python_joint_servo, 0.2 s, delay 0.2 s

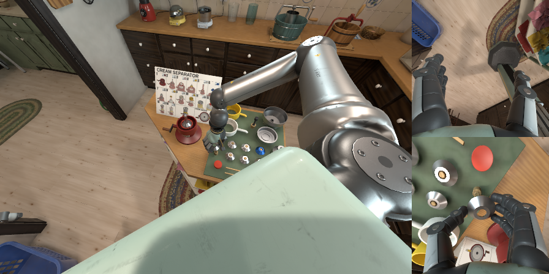R joints 92 50 -122 118 -61 -13 73, 408 -249 90, 0 1 -100, 14 99 1, 50, tips 0 -32 145, 23 27 146, 0 35 147, -23 28 146. L joints 5 139 -14 131 -51 31 -137, 348 438 365, 0 0 -100, 0 -100 0, 126, tips 0 76 145, 23 -74 147, 0 -74 147, -23 -74 147. Torso joints 828. Base. Head -29 57. Camera 114 -34 741, 47 -26 -84, -48 -88 0
right.servo_j([1.610, 0.870, -2.134, 2.068, -1.067, -0.220, 1.269])
right.gripper.move(0.050)
right.move_thumb(0.000, -0.032, 0.145)
right.move_index(0.023, 0.027, 0.146)
right.move_middle(0.000, 0.035, 0.147)
right.move_ring(-0.023, 0.028, 0.146)
left.servo_j([0.089, 2.420, -0.243, 2.278, -0.884, 0.549, -2.383])
left.gripper.move(0.126)
left.move_thumb(0.000, 0.076, 0.145)
left.move_index(0.023, -0.074, 0.147)
left.move_middle(0.000, -0.074, 0.147)
left.move_ring(-0.023, -0.074, 0.147)
torso.move(0.828)
base.move(0.000, 0.000, 0.000)
head.move(-0.500, 1.001)

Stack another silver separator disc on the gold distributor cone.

right.servo_j([1.737, 0.769, -2.027, 1.949, -1.201, -0.007, 1.287])
right.gripper.move(0.035)
right.move_thumb(0.000, -0.028, 0.144)
right.move_middle(0.000, 0.026, 0.145)
right.move_ring(-0.023, 0.027, 0.146)
left.servo_j([0.091, 2.420, -0.244, 2.279, -0.884, 0.550, -2.383])
